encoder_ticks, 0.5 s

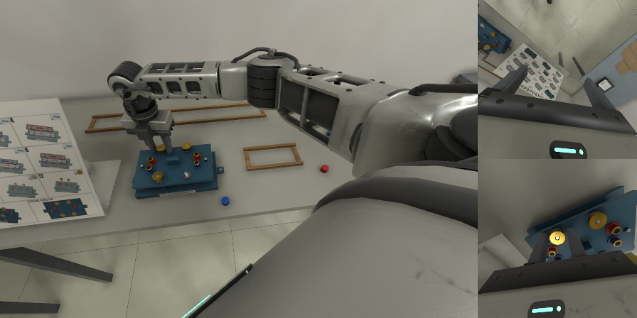R joints 73 16 -82 64 -106 86 88, 537 -84 900, 0 0 -100, -64 -77 0, 37. L joints -21 142 38 63 132 -113 10, 411 368 1353, 0 0 -100, 0 100 0, 110. Torso joints 464. Base. Head -36 52. Camera 101 -44 1329, 50 -36 -79, -59 -81 0
2882,2224,1111,2773,845,3025,3047,37,1804,3659,2485,2769,3553,761,2160,110,464,0,0,2048,1637,2641

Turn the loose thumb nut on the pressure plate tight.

2906,2230,1065,2777,882,2998,2290,37,1804,3659,2485,2769,3553,761,2160,110,464,0,0,2048,1638,2640
